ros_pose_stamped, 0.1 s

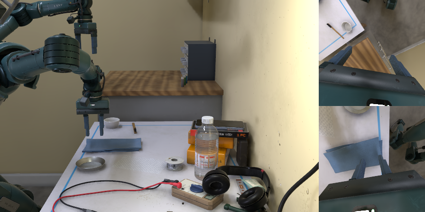R 270 -342 61, 0 0 -100, -77 64 0, 38. L 481 -1 317, 0 0 -100, 0 100 0, 110. Camera -403 -1336 456, 69 68 -25, 70 -71 -1
right_pose: {position: {x: 0.2699, y: -0.3418, z: 0.0610}, orientation: {x: -0.424, y: 0.905, z: 0.000, w: 0.001}}
right_gripper: {position: 0.0379}
left_pose: {position: {x: 0.4806, y: -0.0010, z: 0.3167}, orientation: {x: 0.000, y: -1.000, z: 0.000, w: 0.000}}
left_gripper: {position: 0.1100}

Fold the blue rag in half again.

right_pose: {position: {x: 0.2607, y: -0.3367, z: 0.0370}, orientation: {x: -0.430, y: 0.903, z: 0.003, w: 0.002}}
left_pose: {position: {x: 0.4806, y: -0.0011, z: 0.3166}, orientation: {x: 0.000, y: -1.000, z: 0.000, w: 0.000}}
